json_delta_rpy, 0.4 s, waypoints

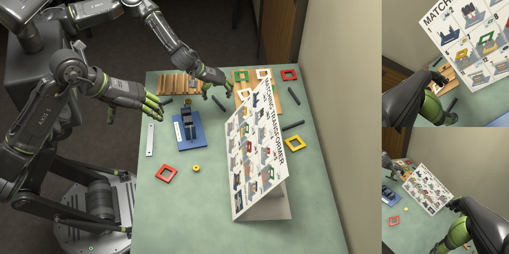R 287 -401 499, 0 0 -100, 100 0 0, 96, tips 15 -12 123, 21 106 124, 4 106 125, -13 107 122, -28 104 102. L 588 -44 128, 4 2 -100, -99 11 -4, 71, tips 15 -4 124, 24 -89 125, 7 -90 125, -10 -40 66, -22 -39 59. Base. Camera 321 -1084 1234, 10 63 -77, 97 -22 -6

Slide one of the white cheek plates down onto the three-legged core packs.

{"right": {"position": {"x": 0.0, "y": 0.1, "z": 0.0}, "rotation": {"roll": 0.1, "pitch": 0.0, "yaw": 0.0}}, "left": {"position": {"x": 100.7, "y": 106.3, "z": -3.3}, "rotation": {"roll": -0.9, "pitch": 0.7, "yaw": -3.0}, "grip": 0.73, "thumb": {"thumb_x": 0.1, "thumb_y": -0.2, "thumb_z": 0.0}, "index": {"index_x": -0.1, "index_y": 0.4, "index_z": -0.1}, "middle": {"middle_x": 0.0, "middle_y": -0.2, "middle_z": 0.0}, "ring": {"ring_x": 0.0, "ring_y": 0.1, "ring_z": -0.1}, "little": {"little_x": 0.5, "little_y": -0.4, "little_z": -0.2}}}
